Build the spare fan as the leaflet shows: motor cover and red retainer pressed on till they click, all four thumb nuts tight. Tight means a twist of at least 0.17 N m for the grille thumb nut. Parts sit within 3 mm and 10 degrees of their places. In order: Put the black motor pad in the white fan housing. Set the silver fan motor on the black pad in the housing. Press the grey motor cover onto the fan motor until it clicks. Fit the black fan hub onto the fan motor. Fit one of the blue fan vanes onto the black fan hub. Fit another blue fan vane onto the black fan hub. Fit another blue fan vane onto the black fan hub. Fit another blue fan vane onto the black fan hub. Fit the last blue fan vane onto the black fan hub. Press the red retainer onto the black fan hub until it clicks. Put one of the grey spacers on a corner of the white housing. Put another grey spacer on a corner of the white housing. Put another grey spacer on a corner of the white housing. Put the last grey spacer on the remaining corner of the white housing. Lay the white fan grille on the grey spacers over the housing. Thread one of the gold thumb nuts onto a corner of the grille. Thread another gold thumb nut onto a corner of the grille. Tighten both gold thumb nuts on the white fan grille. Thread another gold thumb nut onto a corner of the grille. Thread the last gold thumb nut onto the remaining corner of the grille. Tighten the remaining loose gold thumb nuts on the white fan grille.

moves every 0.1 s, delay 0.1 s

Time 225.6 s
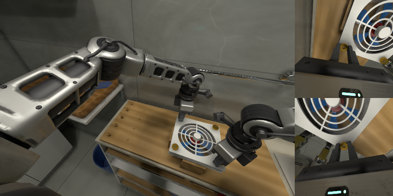C539 R562605291500600500591500541023e615521251 L540605339500600500476500403023e474527320

R500500500500552500500e500500500 L500500500500549500500
R500500500500558500500 L500500500500554500500
R499500500500559500500 L500500500500556500500
R499500500500559501500e501500499 L500500500500556500500
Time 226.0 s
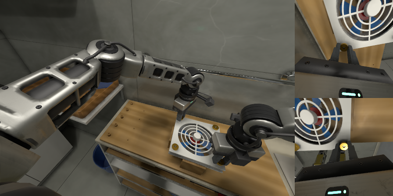C539 R562605291500600500596500473023e616522251 L540605339500600500421500438023e473528321

R499500500500558501500 L499500499500556500500
R499500500500559500500 L499500499500556500500
R499500501500559500500e500500500 L499500499500556501500
R499500501500559500500 L499500499500556501500
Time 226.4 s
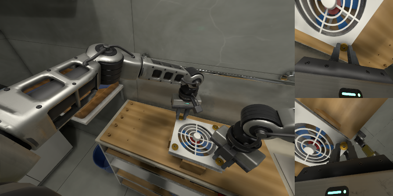C539 R562605290500600500540500408023e616523251 L540605339501600500402501518023e472530321

R499500501501559500500 L499500499500556501500
R499500501501559500500e500500500 L499500499500556500500
R499500502501559500500 L499500499500556500500
R499500502501559500500 L499501499500556501500
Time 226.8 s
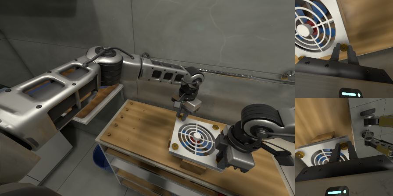C539 R562605290500600500454500411023e616522251 L540604339500600500448500585023e472532321

R499500502501559500500e499501501 L499501499500556501500e502500500
R499500502501559500500 L499501499499556501500
R500500502501559500500 L499501500499556501500
R500500502501559500500e500500500 L499501500500556501500
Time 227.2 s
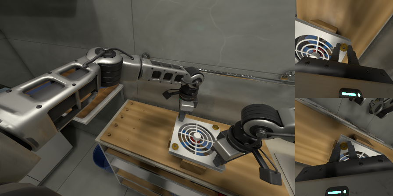C539 R562605290500600499402500480023e616523251 L540604339500600500529500596023e472532321

R500500502500559499500 L499501500500556500500
R500500502500558499500 L499501500499556500500
R501500502501559500500e499501500 L499501500500556501500
R501500502501559500500 L499501500500556501500
